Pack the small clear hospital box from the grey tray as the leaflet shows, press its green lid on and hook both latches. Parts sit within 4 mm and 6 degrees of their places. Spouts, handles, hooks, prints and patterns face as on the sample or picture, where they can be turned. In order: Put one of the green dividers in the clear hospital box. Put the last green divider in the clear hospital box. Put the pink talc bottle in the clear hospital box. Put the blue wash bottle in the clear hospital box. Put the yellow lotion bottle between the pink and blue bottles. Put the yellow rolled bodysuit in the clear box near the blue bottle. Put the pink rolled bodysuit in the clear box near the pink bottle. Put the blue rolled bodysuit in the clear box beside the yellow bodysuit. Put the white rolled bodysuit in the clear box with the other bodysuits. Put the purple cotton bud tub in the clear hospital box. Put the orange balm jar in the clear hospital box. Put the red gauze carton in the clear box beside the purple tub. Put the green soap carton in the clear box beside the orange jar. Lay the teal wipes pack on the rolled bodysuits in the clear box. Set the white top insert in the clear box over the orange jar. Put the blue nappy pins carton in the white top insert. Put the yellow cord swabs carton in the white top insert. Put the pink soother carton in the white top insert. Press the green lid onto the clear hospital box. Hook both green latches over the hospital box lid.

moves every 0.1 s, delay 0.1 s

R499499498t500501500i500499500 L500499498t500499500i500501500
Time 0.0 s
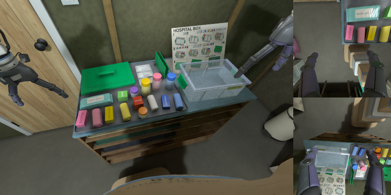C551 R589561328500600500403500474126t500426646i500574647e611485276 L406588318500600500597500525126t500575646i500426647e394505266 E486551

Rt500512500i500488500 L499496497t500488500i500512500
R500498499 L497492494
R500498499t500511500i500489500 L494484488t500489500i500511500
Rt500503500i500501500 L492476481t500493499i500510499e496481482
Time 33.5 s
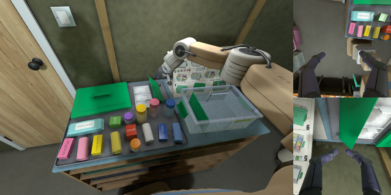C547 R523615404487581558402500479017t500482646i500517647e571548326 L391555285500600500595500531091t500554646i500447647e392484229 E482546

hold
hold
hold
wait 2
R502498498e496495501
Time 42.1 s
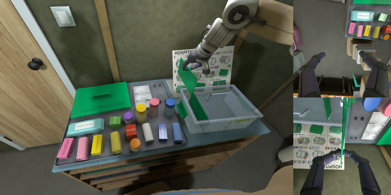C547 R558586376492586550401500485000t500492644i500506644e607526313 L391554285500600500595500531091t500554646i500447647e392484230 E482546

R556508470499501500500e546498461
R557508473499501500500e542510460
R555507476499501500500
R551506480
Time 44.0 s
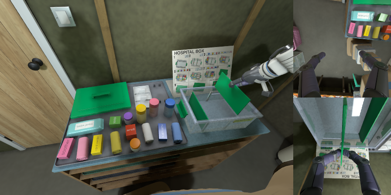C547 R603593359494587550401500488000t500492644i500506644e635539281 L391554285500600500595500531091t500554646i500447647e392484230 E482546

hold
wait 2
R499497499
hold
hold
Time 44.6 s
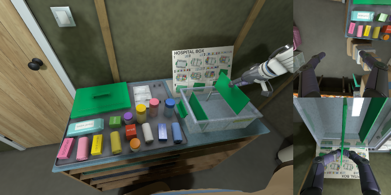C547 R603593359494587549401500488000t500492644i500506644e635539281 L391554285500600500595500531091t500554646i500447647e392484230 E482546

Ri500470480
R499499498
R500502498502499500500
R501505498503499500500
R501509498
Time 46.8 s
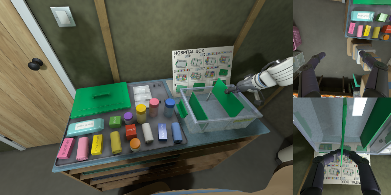C547 R603603359494585552401500488000t500492644i500506644e636542278 L391554285500600500595500531091t500554646i500447647e392484230 E482546

R500505498
R500507499
R499513498
R499520498
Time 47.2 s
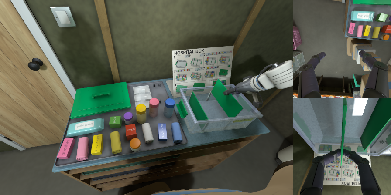C547 R603607359494585552401500488000t500492644i500506644e636542278 L391554285500600500595500531091t500554646i500447647e392484230 E482546

R500525499t500519490
R500527499
R499524498
R499518498
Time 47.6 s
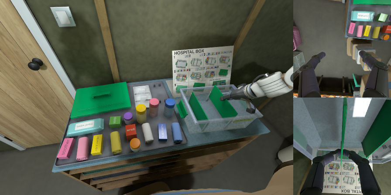C547 R603618359494585552401500488000t500492644i500506644e636543278 L391554285500600500595500531091t500554646i500447647e392484230 E482546

R500513499
R500509499
R499506498
R499502498
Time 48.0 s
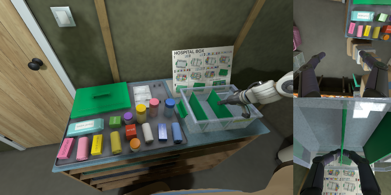C547 R603625359494585552401500488000t500492644i500506644e635543280 L391554285500600500595500531091t500554646i500447647e392484230 E482546

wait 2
Rt500515493i500476486
Rt500505498i500491496
R500499499t500499500i500501500
Rt500497500i500503500
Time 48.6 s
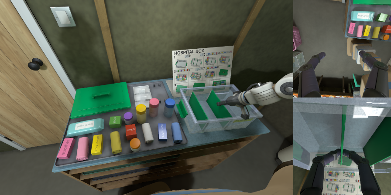C547 R603626359493585552401500488000t500491645i500506644e635543280 L391554285500600500595500531091t500554646i500447647e392484230 E482546

hold
hold
R499498499
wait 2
Rt500498500i500503501
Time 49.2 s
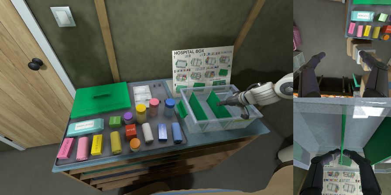C547 R603626359494585552401500488004t500488645i500509644e635543280 L391554285500600500595500531091t500554646i500447647e392484230 E482546

Rt500497501i500504502
R500497499i500505502
R500492499t500498501
R499486498
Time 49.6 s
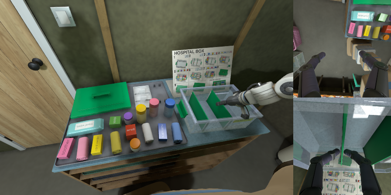C547 R603625359494585552401500487011t500486645i500513646e636543280 L391554285500600500595500531091t500554646i500447647e392484230 E482546

R499477498i500502501
R498471499
R493473499500498500500
R485479499499496499500t500493500i500506500
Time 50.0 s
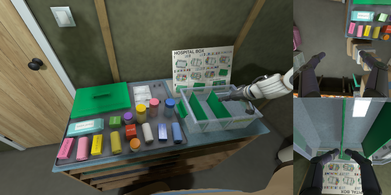C547 R602616359493585552401500487013t500485646i500515647e636543278 L391554285500600500595500531091t500554646i500447647e392484230 E482546

R471485500498492498500t500481501i500518500
R456490500497487498500t500475500i500525500
R446495500497484498500
R438498500497481499500
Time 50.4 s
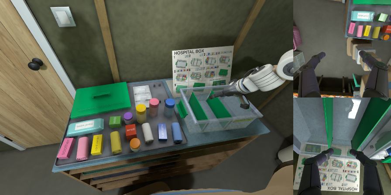C547 R584611359487587547405502469056t500462646i500535647e631539289 L391554286500600500595500531091t500554646i500447647e392484230 E482546

R435499500497480499500e472484540
R434499499497480499500e468486541
R436498499498480500500e465489537
R436500499499480500500
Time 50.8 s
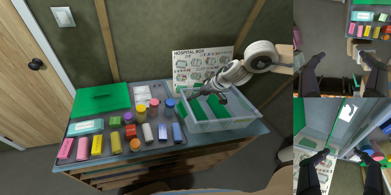C547 R559612359477589539416502445064t500459646i500540647e622534302 L391555285500600500595500531091t500554646i500447647e392485230 E482546

R435499500500480500500
R438499500500481501500
R443499500500482502500
R450499499500484502500
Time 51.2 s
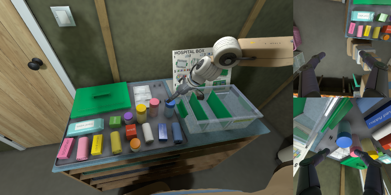C547 R528612359465589528439501421064t500459646i500540647e600531318 L391554285500600500595500531091t500554646i500447647e392484230 E482546

R462499499501488502500
R471499499501491501500e477498509
R480498499501493501500
R488498499500496501500
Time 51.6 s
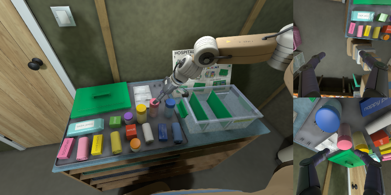C547 R514612359460589523451501413064t500459646i500540647e591531322 L391554285500600500595500531091t500554646i500447647e392484230 E482546

R493499499500498501500
R497499500
hold
hold
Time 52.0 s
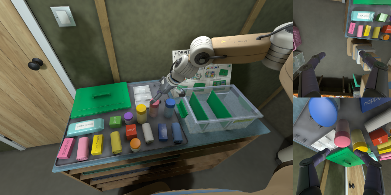C547 R512612359458588522453500412064t500459646i500540647e589531323 L391554285500600500595500531091t500554646i500447647e392484230 E482546

hold
hold
hold
R502499499
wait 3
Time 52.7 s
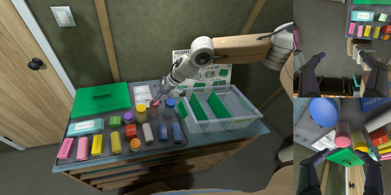C547 R512612359458588522453500412064t500459646i500540647e589532323 L391554285500600500595500531091t500554646i500447647e392484230 E482546

R501504498500499500500
R502509498
R502513499
R501515499
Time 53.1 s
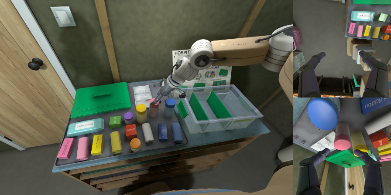C547 R513615359458588522454500411064t500459646i500540647e590533323 L391554285500600500595500531091t500554646i500447647e392484230 E482546

R501514499
R501509499
R501505498
R500502499
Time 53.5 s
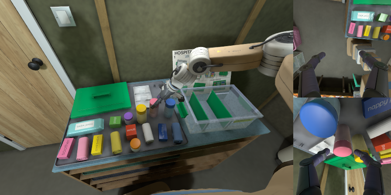C547 R513621359458588522454500411064t500459646i500540647e589537323 L391554285500600500595500531091t500554646i500447647e392484230 E482546

hold
hold
Rt500505500i500495500
hold
Rt500505500i500495500
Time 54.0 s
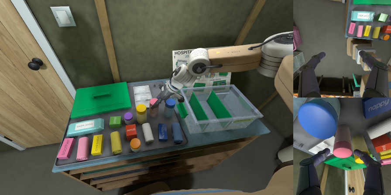C547 R513621359458588522454500411058t500462646i500537647e589537323 L391554285500600500595500531091t500554646i500447647e392484230 E482546

Rt500505500i500495500
R501499499t500505500i500495500
Rt500505500i500495500
Rt500505500i500495500
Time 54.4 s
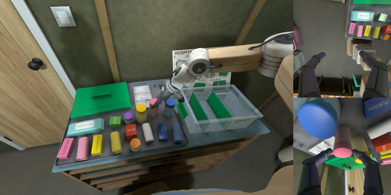C547 R513621359458588522454500411049t500467646i500533647e589537323 L391554285500600500595500531091t500554646i500447647e392484230 E482546

Rt500505500i500500499
Rt500503500i500494499
Rt500507498i500487497
Rt500510497i500480495
hold
Rt500511498i500482496
Rt500511497
hold
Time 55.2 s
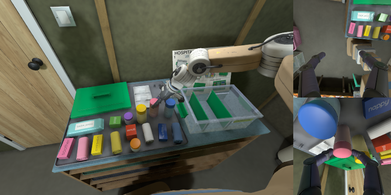C547 R513621359458588522454500411044t500470646i500531646e589537323 L391554285500600500595500531091t500554646i500447647e392484230 E482546

R500497499
R500492499
R500485499
R501473498
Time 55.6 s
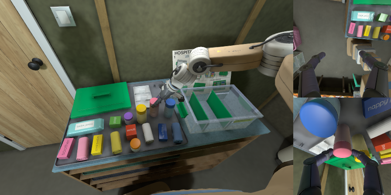C547 R513620359458588522454500411044t500470646i500531646e589537323 L391554285500600500595500531091t500554646i500447647e392484230 E482546

R501461498
R501452499e501473496
R502449500e500471495
R510450501e506474492
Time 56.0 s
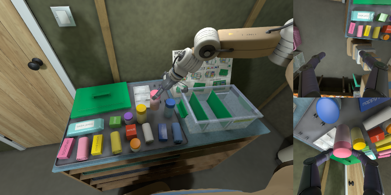C547 R513603359458588522454500411044t500470646i500531646e591528322 L391554285500600500595500531091t500554646i500447647e392484230 E482546

R520455504e512479490
R534467507500501500500e522488487
R546478510e527495485
R556489513500502500500e530502484
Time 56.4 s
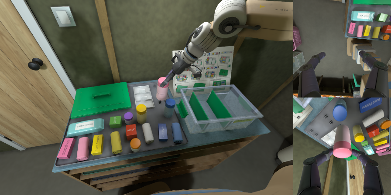C547 R528585362458588523453500412044t500470646i500531646e602519315 L391554285500600500595500531091t500554646i500447647e392484230 E482546

R561495515e528505484
R561498514500502499500
R554499512
R543501509500501500500
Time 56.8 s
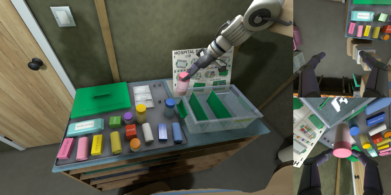C547 R553585369459588523451500413044t500470646i500531646e613522307 L391554285500600500595500531091t500554646i500447647e392484230 E482546

R533503507
R521504504500501499500
R511505502
R504504500
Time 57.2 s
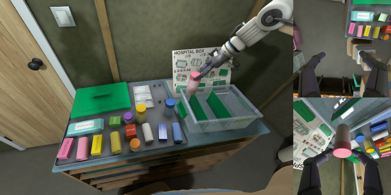C547 R563587372459588523450500413044t500470646i500531646e616524306 L391554285500600500595500531091t500554646i500447647e392484230 E482546

R500502499
hold
R499498498
hold
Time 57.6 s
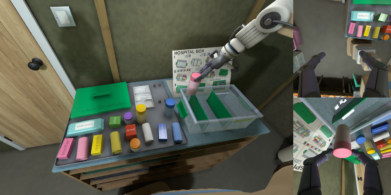C547 R563588372459588524450500413044t500470646i500531646e616524306 L391554285500600500595500531091t500554646i500447647e392484230 E482546

hold
hold
hold
R499498498
R498498498
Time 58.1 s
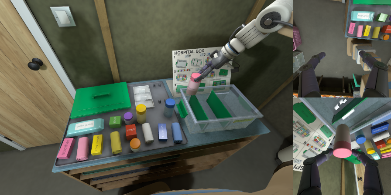C547 R563588372459588524450500413044t500470646i500531646e616524306 L391554285500600500595500531091t500554646i500447647e392484230 E482546

hold
hold
hold
hold
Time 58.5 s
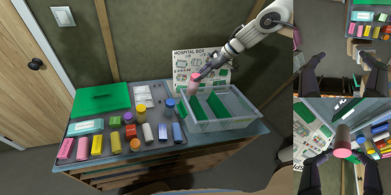C547 R563588372459588524450500413044t500470646i500531646e616524306 L391554285500600500595500531091t500554646i500447647e392484230 E482546

hold
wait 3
R501502498
R502508497501501501500
R501518497
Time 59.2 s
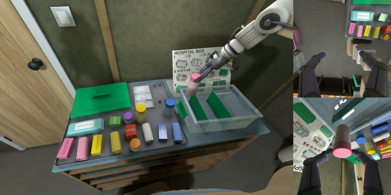C547 R564591371459588524449500414044t500470646i500531646e617526305 L391554285500600500595500531091t500554646i500447647e392484230 E482546

R500527498
R500535499
R500539499
R500537498e495512505
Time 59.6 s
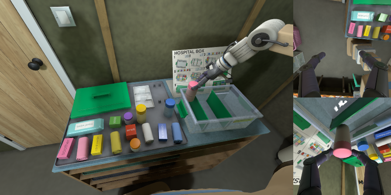C547 R564606371459588524449500414044t500470646i500531646e617532306 L391554285500600500595500531091t500554646i500447647e392484230 E482546

R500532498
R499523498
R499517498
R500511498
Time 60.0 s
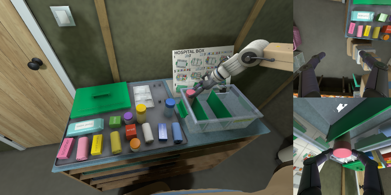C547 R564617371459588524449500414044t500470646i500531646e617535307 L391554285500600500595500531091t500554646i500447647e392484230 E482546

R500508498
R500504499
R499501499
hold
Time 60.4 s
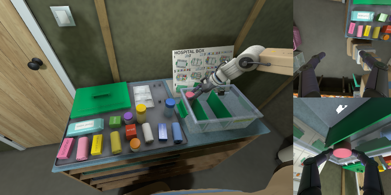C547 R564621371459588525449500414044t500470646i500531646e616537308 L391554285500600500595500531091t500554646i500447647e392484230 E482546

hold
hold
R500498499t500506499i500491499
Rt500499500i500499500
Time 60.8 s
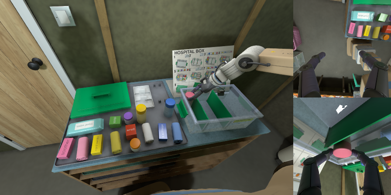C547 R564621371459588525449500414044t500470646i500531647e616537308 L391554285500600500595500531091t500554646i500447647e392484230 E482546

Rt500498500i500502500
Rt500496500i500504500
hold
Ri500502500
hold
Rt500499500
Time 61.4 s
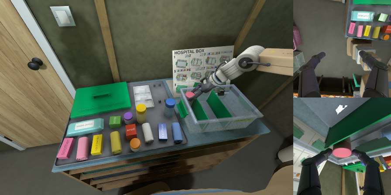C547 R564621371459588525449500414053t500465646i500535647e616537308 L391554285500600500595500531091t500554646i500447647e392484230 E482546

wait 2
R500494498
R500487498
R499480499
R499475499
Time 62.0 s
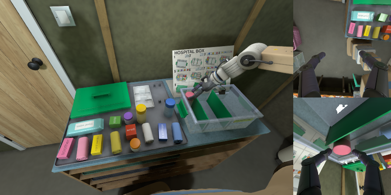C547 R564616371459588525449500414053t500465646i500535647e617535307 L391554285500600500595500531091t500554646i500447647e392484230 E482546

R498478498500498498500
R495483496501497495500t500494500i500506500
R488487495502494490500
R482491493502491485500
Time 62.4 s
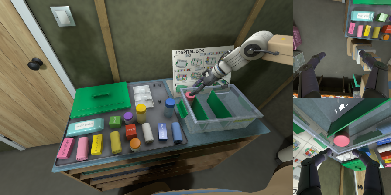C547 R561609370464590524454506412061t500461646i500538647e615531308 L391554285500600500595500531091t500554646i500447647e392484230 E482546

R478495491502488481500
R476497490502487479500e460480523
R476499490501486478500e451480524
R476500490500486478500e445483522
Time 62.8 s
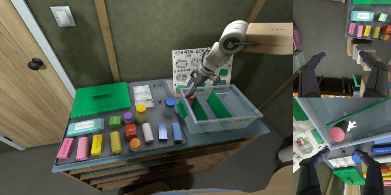C547 R554608367485596523472518406064t500459646i500540647e604526315 L391554285500600500595500531091t500554646i500447647e392484230 E482546

R476501490499486478500
R476501490497486478500
R476502490495486479500
R476503490494486479500e427499503
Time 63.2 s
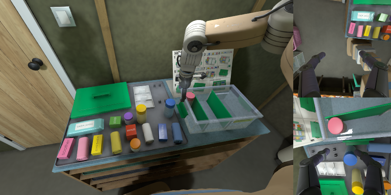C547 R544610363513597520500520402065t500459646i500540647e580520322 L391555285500600500595500531091t500554646i500447647e392484230 E482546

R478503491494487480500e428501496
R480501492494488482500e434506491
R483501493495490486500
R488501494496493490500
